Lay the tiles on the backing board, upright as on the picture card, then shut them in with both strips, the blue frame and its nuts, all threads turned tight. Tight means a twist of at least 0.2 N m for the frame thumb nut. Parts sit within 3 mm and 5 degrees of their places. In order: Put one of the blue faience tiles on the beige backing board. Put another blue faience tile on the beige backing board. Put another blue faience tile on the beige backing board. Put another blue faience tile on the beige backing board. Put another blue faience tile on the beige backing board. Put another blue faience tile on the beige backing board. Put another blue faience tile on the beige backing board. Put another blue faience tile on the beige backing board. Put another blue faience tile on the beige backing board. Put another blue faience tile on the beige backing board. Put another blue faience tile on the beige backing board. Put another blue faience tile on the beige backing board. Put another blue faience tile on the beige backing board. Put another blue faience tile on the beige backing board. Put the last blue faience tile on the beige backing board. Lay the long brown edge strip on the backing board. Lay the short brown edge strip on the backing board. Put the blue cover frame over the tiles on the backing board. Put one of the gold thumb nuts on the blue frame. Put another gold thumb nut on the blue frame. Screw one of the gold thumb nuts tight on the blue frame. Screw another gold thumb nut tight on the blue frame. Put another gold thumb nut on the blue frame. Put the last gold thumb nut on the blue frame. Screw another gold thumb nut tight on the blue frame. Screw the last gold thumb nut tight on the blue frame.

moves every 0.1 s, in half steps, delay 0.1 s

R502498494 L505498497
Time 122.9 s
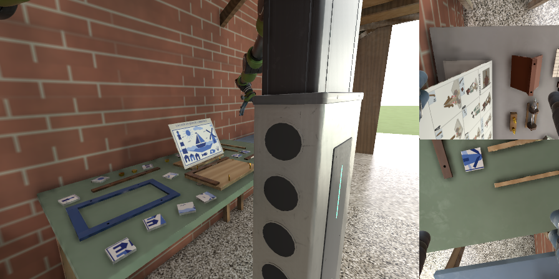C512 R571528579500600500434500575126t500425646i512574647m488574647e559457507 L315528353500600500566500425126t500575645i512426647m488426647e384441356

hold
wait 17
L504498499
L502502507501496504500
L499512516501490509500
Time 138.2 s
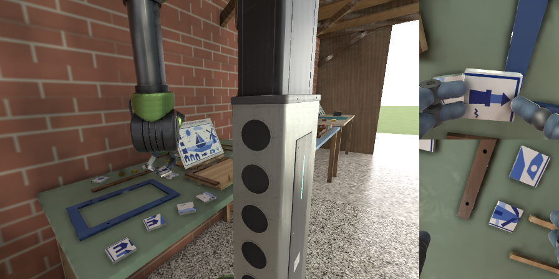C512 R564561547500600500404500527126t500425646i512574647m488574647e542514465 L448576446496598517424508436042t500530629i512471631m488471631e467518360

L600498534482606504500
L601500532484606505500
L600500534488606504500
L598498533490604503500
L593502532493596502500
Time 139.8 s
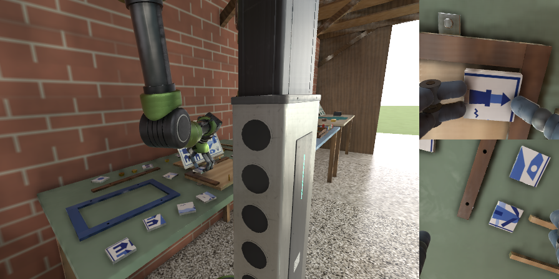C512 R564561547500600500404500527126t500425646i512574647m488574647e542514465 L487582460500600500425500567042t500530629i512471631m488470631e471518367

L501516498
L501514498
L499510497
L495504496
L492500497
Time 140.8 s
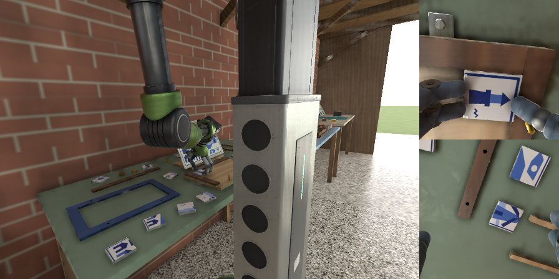C512 R564561547500600500404500527126t500425646i512574647m488574647e542514465 L486585460500600500426500567042t500529628i512470631m488470631e471518367

Lt500503501i500498500m500498500
Lt500503501
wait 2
Lt500504502
Lt500505502
hold
Lt500506502
hold
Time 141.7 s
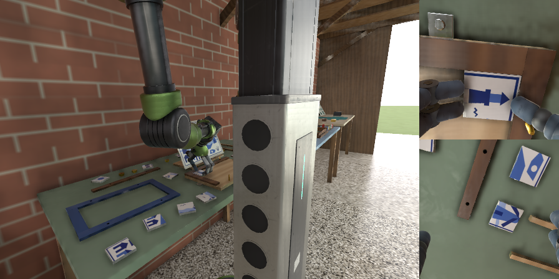C512 R564561547500600500404500527126t500425646i512574647m488574647e542514465 L486585460500600501425500567044t500530628i512468631m488468631e471518367

Lt500507502
L497496497
L497486497t500508503
L496466499t500506502
L492450499t500499500
L473450497500498500500t500496499
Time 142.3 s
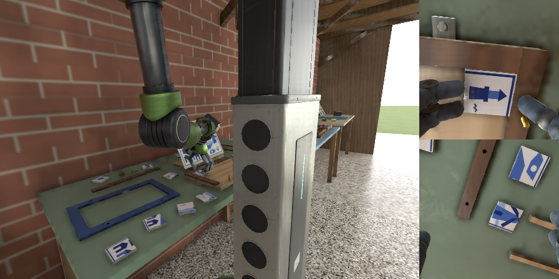C512 R564561547500600500404500527126t500425646i512574647m488574647e542514465 L485582460500600500425500567052t500537631i512468631m488468631e471518366

L448462497500494500500
L410478497500488500500
L380490499499484502500
L359498499499484502500
L350498500499482502500
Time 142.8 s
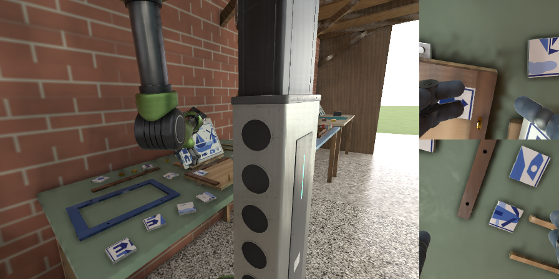C512 R564561547500600500404500527126t500425646i512574647m488574647e542514465 L467575460500600500420500561048t500533630i512468631m488468631e468518364

L344498498500482500500
L344498498502480501500
L344498498501482503500
L346498498501482503500
L344500498501482503500
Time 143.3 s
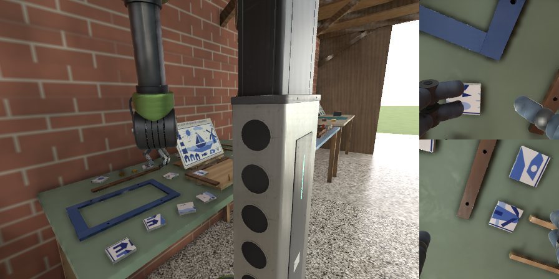C512 R564561547500600500404500527126t500425646i512574647m488574647e542514465 L432575460501600500413501548048t500533630i512468631m488468631e465518366

L344498500501480503500
L344498500501480503500
L344498500499480502500
L344498498499482502500
L348498499499482502500
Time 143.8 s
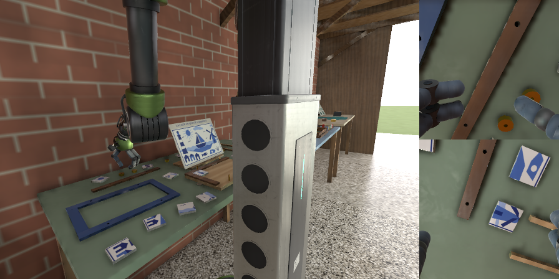C512 R564561547500600500404500527126t500425646i512574647m488574647e542514465 L396576461501600500406501534048t500533630i512468631m488468631e456515377

L361506499501482503500
L380516499501484503500
L414530498
L448540499501494503500
L477536499
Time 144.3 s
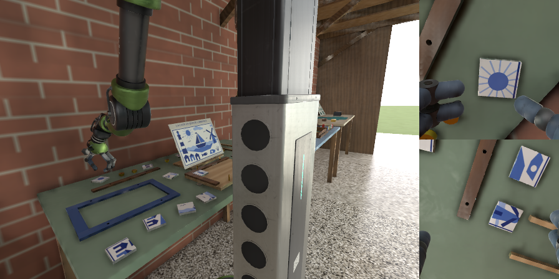C512 R564561547500600500404500527126t500425646i512574647m488574647e542514465 L368581461501600500403501523048t500533630i512468631m488468631e438507391

L492524499
L499512497
hold
L501500498
hold
hold
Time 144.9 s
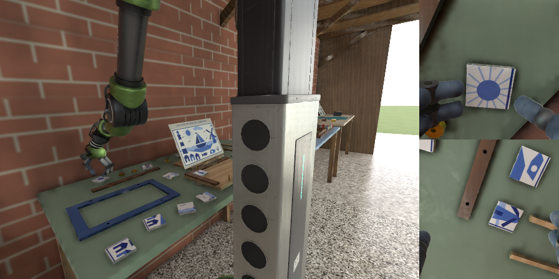C512 R564561547500600500404500527126t500425646i512574647m488574647e543514465 L367584461500600500403500523048t500533630i512468631m488468631e437506392

L501502498
L501508498
L501520498
L503528497
L501524498
L501516498t500496500i500504500m500504500
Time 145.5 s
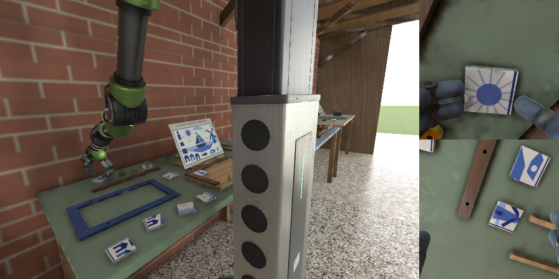C512 R564561547500600500404500527126t500425646i512574647m488574647e543514465 L367588461500600500403500523048t500533630i512468631m488468631e436505393

Lt500495500
Lt500495500
L501498496t500496499i500503499m500503499
Lt500497498
Lt500495498i500505498m500505498
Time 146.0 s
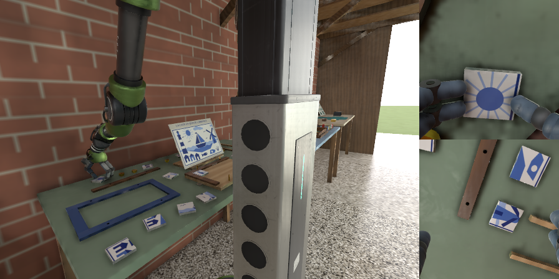C512 R564561547500600500404500527126t500425646i512574647m488574647e543514465 L367589461500600500403500523042t500529630i512470631m488470631e436505393

hold
L501498496t500494498i500506498m500506498
Lt500493498
hold
L501496498t500492497i500507498m500507498
R504498501 L501486498
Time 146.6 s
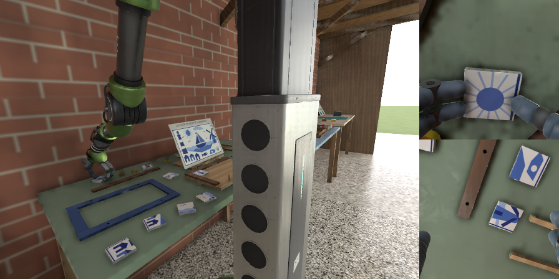C512 R564561547500600500404500527126t500425646i512574647m488574647e543514465 L367589461500600500403500523042t500530629i512470631m488470631e436505393

R510498508500502500500 L501470498t500491496i500508497m500508497
R524496523500504500500 L499436497t500490496
R539496541500506500500 L503410497i500509497m500509497
R554496558500510500500 L515410499500502500500t500489495
R565498569500510500500 L535430501498504499500t500488495i500510497
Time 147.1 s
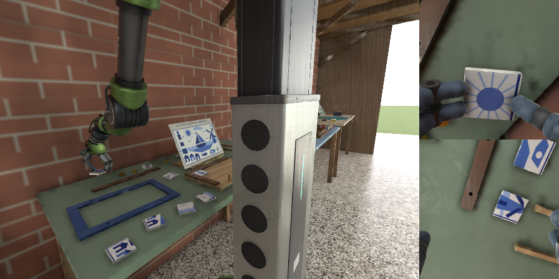C512 R569560552500600500405500530126t500425646i512574647m488574647e544513470 L367577461500600501403499523042t500530629i512471631m488471631e438507391

R564498566500510500500 L571460503498508499500
R555496557500508500500 L606482506500512500500t500487494i500511496m500510496
R536496538503506499500 L637496506500516500500
R521496520503504499500 L654500508501518498500t500486494m500511496
L663500507501518498500
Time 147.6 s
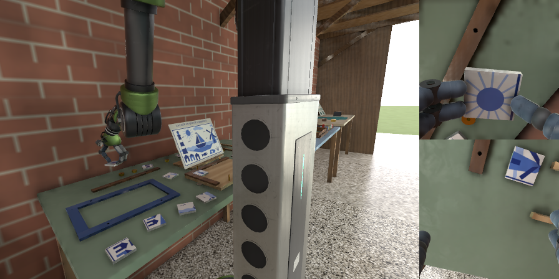C512 R581561565500600499407500536126t500425646i512574647m488574647e550505486 L389570463499600500405499531042t500530629i512470631m488470631e449513384

L664500509501518498500t500485493i500512495m500512495
L664500509499518497500
L663500511499518497500t500484492i500513495m500513495
R501498498 L665500512501518498500
L666500510501518498500t500483492i500514495m500514495
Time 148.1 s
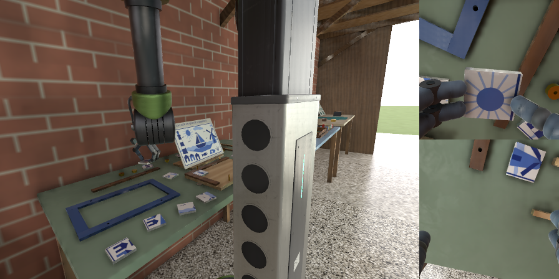C512 R582560566500600500407500537126t500425646i512574647m488574647e550504487 L426570465499600500410500544042t500530629i512470631m488470631e462517374

L666500510501518498500
L666500510501520498500t500482491i500515494m500515494
L666500510499520497500
L665500512499518497500t500481490i500516494m500516494
L663500511499518497500
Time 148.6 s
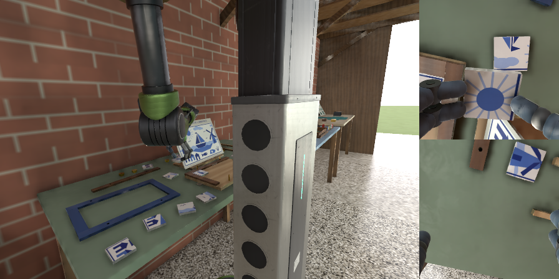C512 R582560566500600500407500537126t500425646i512574647m488574647e550504487 L465570468499600500418499557042t500530629i512470631m488470631e468517371

L655502510501518498500
L630506508501516498500
L601518507501512498500
L562538504
L531554502
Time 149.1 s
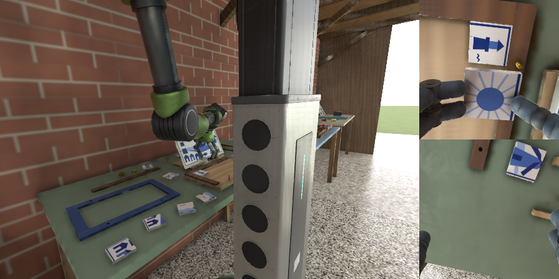C512 R582560566500600500407500537126t500425646i512574647m488574647e550504487 L495573470499600500426499567042t500530629i512470631m488470631e475516377

L511552499
L503536497
L501518498
L499506497
hold
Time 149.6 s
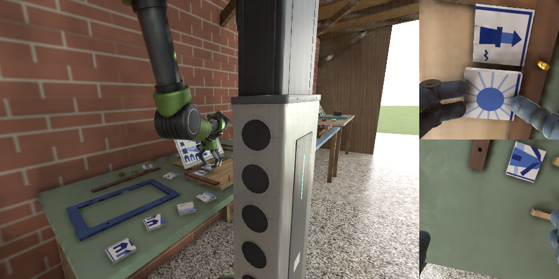C512 R582560566500600500407500537126t500425646i512574647m488574647e550504487 L497582470500600500426500567042t500530629i512470631m488470631e477515379

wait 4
R499496496
hold
hold
hold
L501504498
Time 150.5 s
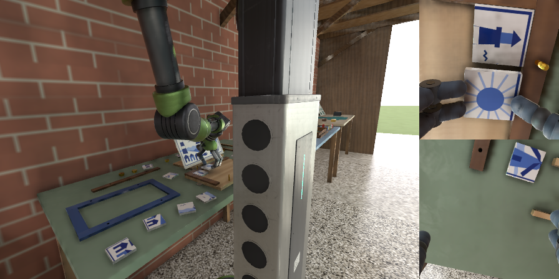C512 R582560566500600500407500537126t500425646i512574647m488574647e550504487 L497582470500600500426500567042t500530629i512470631m488470631e477515379

L500510500
L498516499
L496516499
L496510499
L494502498
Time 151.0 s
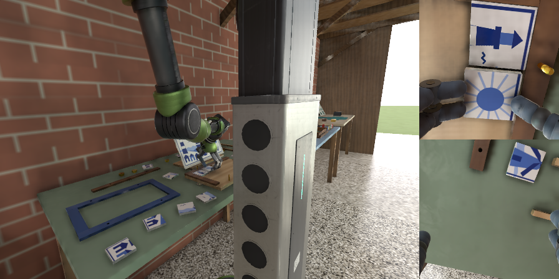C512 R582560566500600500407500537126t500425646i512574647m488574647e550504487 L497585470500600500426500567042t500530629i512470631m488470631e477515379

L492498497
L492498497
L495502496
L497504497t500485493i500512495m500512495
Lt500495499i500505499m500505499
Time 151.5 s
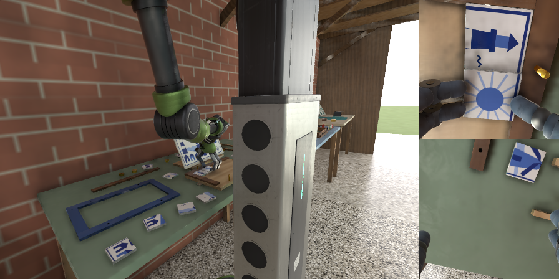C512 R582560566500600500407500537126t500425646i512574647m488574647e550504487 L495585470500600500426500567042t500529629i512470631m488470631e476515379

Lt500501500i500499500m500499500
Lt500503500i500498500m500498500
Lm500498500
Lt500504501i500498500
hold
Lt500503501
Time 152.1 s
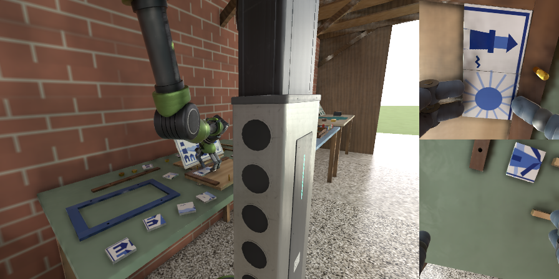C512 R582560566500600500407500537126t500425646i512574647m488574647e550504487 L495585470500600500426500567046t500531628i512468631m488468631e476515379

Lt500503501
Lt500503501
hold
Lt500503502
R499496497t500504500i500496500m500496500
R499488497503496499500t500512500i500488500m500488500 L499498497t500503502
R501472496505492497500 L499492497
R501436496508492496500t500511499i500489499m500489499 L499478497t500503501
R499394497508492496500t500511499i500490499m500490499 L499462496t500501500
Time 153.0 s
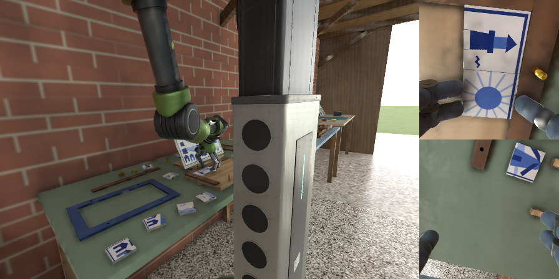C512 R582557566501600502406500534109t500436646i512562647m488562647e549505486 L495585470500600500426500567049t500534630i512468631m488468631e476515379

R491358497508488496500t500511500i500489500m500489500 L495452490500498500500t500499499
R477342492506482496500t500512500i500488500m500488500 L489454483500494500500i500500499m500500499
R448358485504472495500t500513498i500487498m500487498 L472464469500488500500
R417388476501460496500t500512494i500488494m500488494 L457474454500480500500t500499500
R393434468497452497500t500513488i500487488m500487488 L438482435500472500500
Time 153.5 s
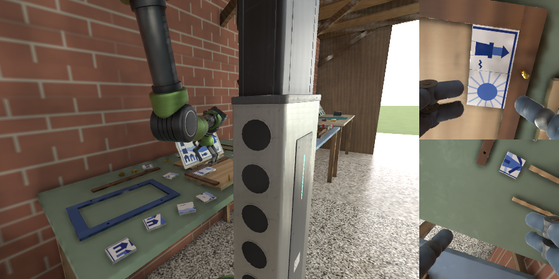C512 R576526565504600508402502520074t500454645i512545646m488545646e547505485 L492575467500600500423500563049t500534629i512468631m488468631e475516376

R379466463494446498500t500510492i500493496m500493496 L425486424500466500500
R374488461492446499500t500513497i500491498m500491498 L417488415499462502500
R371496463494446500500t500504493i500497493m500497493 L416488412499460502500
R371500464494446500500i500498493m500498493 L414486410499458502500
R371500463494446500500t500498494i500500493m500500493 L414486410498460499500
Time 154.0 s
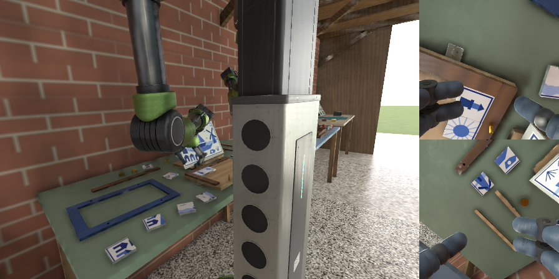C512 R547520557503600505403504478045t500469633i512531635m488531635e538509478 L474572449500600501408500539048t500533630i512468630m488468630e468518360

R368498459493446502500t500504498i500497499m500497499 L414488410498460499500
R366498454493444502500t500499500i500500499m500500499 L414488410499460502500
R361498451495444503500t500499500 L414488410499460502500
R357500447497444503500 L413486409499460502500
R352498444497444503500i500501499m500501499 L413486409499460502500
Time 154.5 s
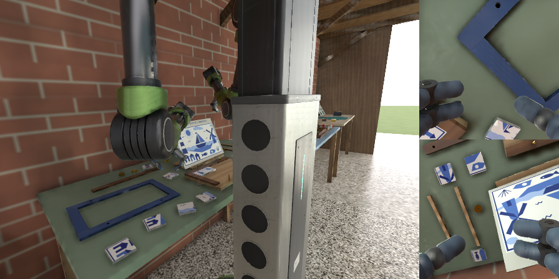C512 R516520548502600501422502438047t500468630i512531631m488531631e529512470 L454569429501600501400500508048t500533630i512468630m488468630e466518342

R350498438497444501500 L414488410499458502500
R344498432497442501500 L414488412499458502500
R340500429497442503500 L414488412499460502500
R335500425499442504500 L414486412499460502500
R332498422499442504500 L414488410497460501500
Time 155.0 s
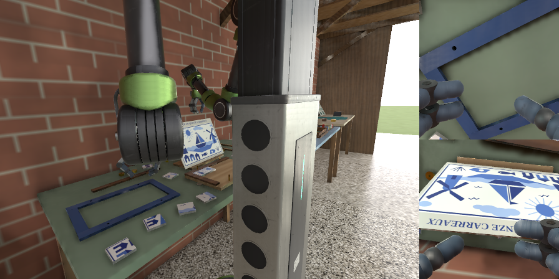C512 R480520533501600500458500409048t500467630i512532631m488532631e520512464 L433566408501600501403501475048t500533630i512468630m488468630e473515330

R330498417499442502500 L414488412497460501500
R328500416501442503500 L412488411499460502500
R326512416501442503500 L412486411499460502500
R328532416501442504500 L412486411499460502500
R337570421501444503500 L412486411497460503500
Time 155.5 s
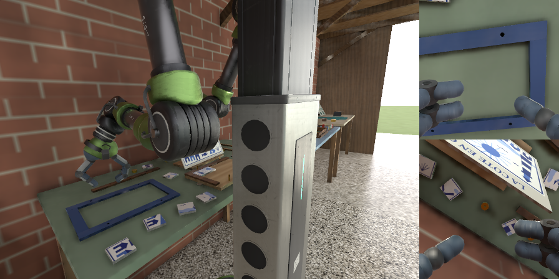C512 R440522515501600501503501400048t500467630i512532631m488532631e506509459 L413564388501600501416501445048t500533630i512468630m488468630e486514333

R351610428499448502500 L414488412497460503500
R382648443499460502500 L418488417497462501500
R417670459499472502500 L423488423499464502500
R455682476499484504500 L437490436499470502500
R485680489499492504500 L453492450497478501500
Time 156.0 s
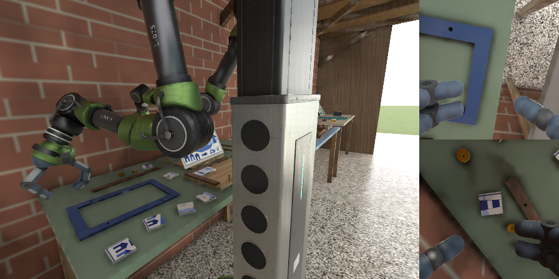C512 R411551501502600501536500407048t500467630i512532631m488532631e497506454 L394561369500600501437501423048t500533630i512468630m488468630e485516347

R501662498499496504500 L470494471497488501500
R506636500499498504500 L484496484497494501500
R506592502
R505552504
R505522504
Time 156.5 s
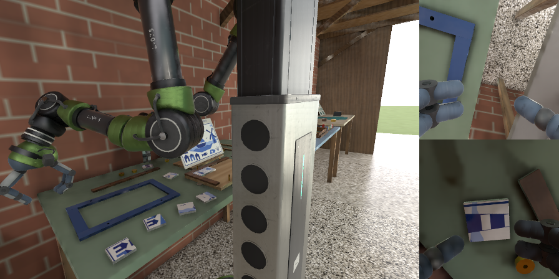C512 R410582500501600500539500408048t500467630i512532631m488532631e495505454 L389560363500600500443500418048t500533630i512468630m488468630e480518352

R504506501
hold
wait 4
R504500501 L502498501
hold
R504500501
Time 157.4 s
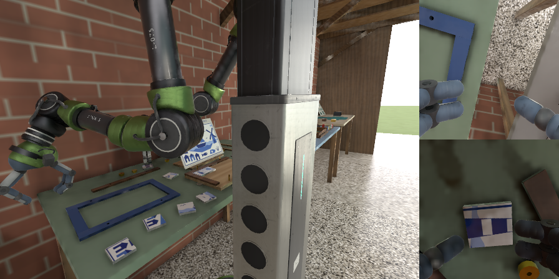C512 R410584500500600500539500408048t500467630i512532631m488532631e495505455 L389560364500600500443500418048t500533630i512468630m488468630e480518352

hold
hold
R502502501
R504508499
R504518499
R503526497
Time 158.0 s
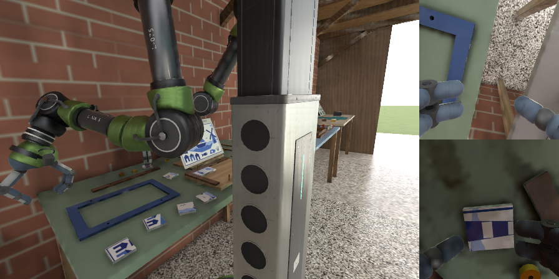C512 R411586500500600500539500408048t500467630i512532631m488532631e495505455 L389560364500600500443500418048t500533630i512468630m488468630e480518352

R503522499
R503514499t500504500i500496500m500496500
Rt500505500i500495500m500495500
Rt500505500i500495500m500495500
R503498499t500504498i500497499m500497499
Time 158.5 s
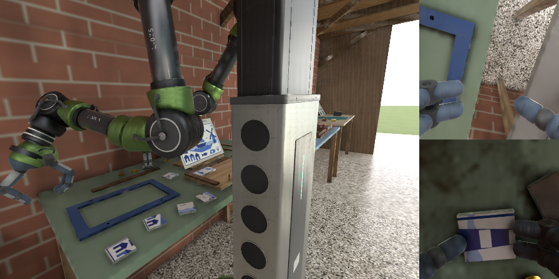C512 R411589500500600500539500408043t500470630i512530631m488530631e494504455 L389560364500600500443500418048t500533630i512468630m488468630e480518352

R502498501t500512494i500491496m500491496
R502498501t500520489i500486494m500486494 L502498501
Rt500520489i500485494m500485494
Rt500521489i500484494m500484494
hold
hold
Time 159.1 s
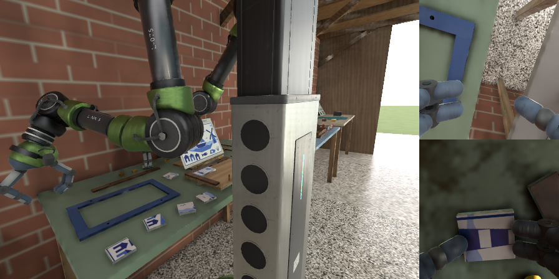C512 R411589500500600500539500408042t500471629i512530631m488530631e494504455 L389560364500600500443500418048t500533630i512468630m488468630e480518352

Rt500520490
hold
R502490501e497490501 L502490501e498492499
R503476499e497476501 L503476499e498478499
R503458499e499460502 L503460499e498462499
R503444499e500454500 L503446499e497454501
R503436499e503452499 L504438499e496452501
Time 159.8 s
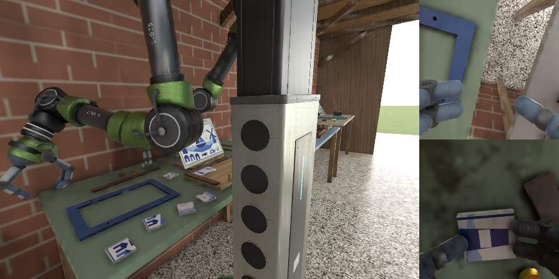C512 R411586500500600500539500408042t500471629i512530631m488530631e494501455 L389556364500600500443500418048t500533630i512468630m488468630e480514352

R503442499e500452500 L502442501e496452501
R502448501e497450501 L502448501e497452501
R502450501e497450501 L502450501e497452501
R502450501e497450501 L503450499e498452499
R503452499t500519490e497450501 L503452499e498452499
